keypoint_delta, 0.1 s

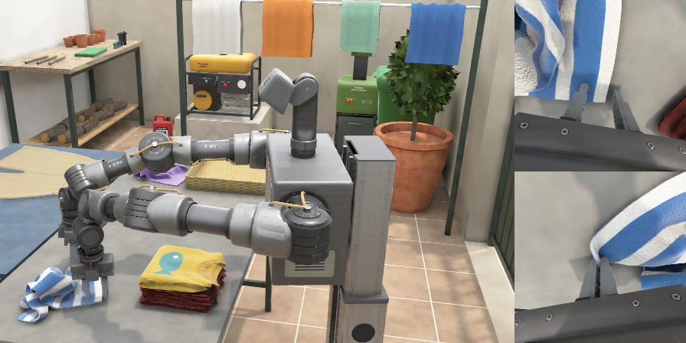R -561 894 1499, -11 99 -2, 21 1 -98, 3. L -439 902 1315, 1 100 7, 98 -2 20, 36. Base. Camera 923, 1 37 93, 100 -1 0

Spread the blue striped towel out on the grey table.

R500500500501500496499500505 L501501500500500500499500500 B500500500
